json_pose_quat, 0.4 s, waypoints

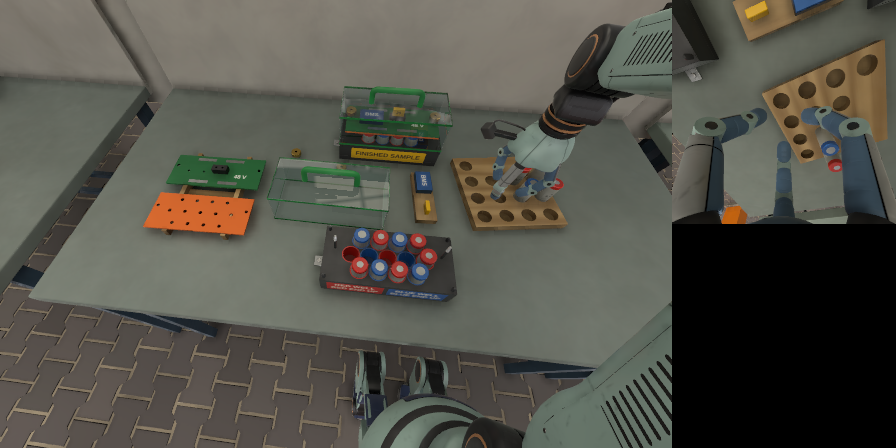R 436 -92 975, -1 1 -100, 71 -71 -1, 45, tips 0 -31 146, 27 16 146, -27 15 146. Base. Camera 45 218 1417, 50 6 -86, 12 -99 0
{"arm": {"position": [0.436, -0.092, 0.975], "rotation": [0.003, -0.924, -0.381, 0.001], "gripper": 0.045, "thumb": [0.000, -0.031, 0.146], "index": [0.027, 0.016, 0.146], "middle": [-0.027, 0.015, 0.146]}, "base": [0.000, 0.000, 0.000]}

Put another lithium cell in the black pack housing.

{"arm": {"position": [0.505, -0.244, 0.963], "rotation": [0.001, -0.827, -0.562, 0.000]}}
